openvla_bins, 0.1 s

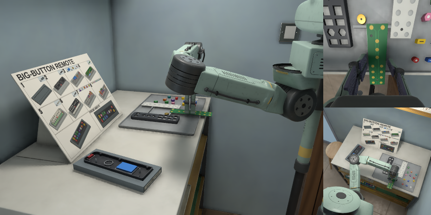R 129 -1 1126, 0 94 33, 26 -32 91, 54. Camera 419, 0 -94 -34

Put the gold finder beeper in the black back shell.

117 119 124 128 128 128 60
